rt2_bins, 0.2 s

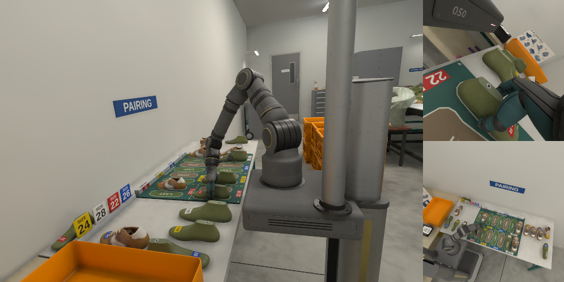R 334 -78 24, 1 0 -100, 0 100 0, 39, tips 13 10 104, 18 62 105, 3 62 105. Base. Camera 86 724 464, 27 -93 -24, -96 -26 -9

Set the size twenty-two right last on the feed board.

0 128 128 131 128 128 128 124 128 127 128 128 130 128 128 129 128 128 128 128
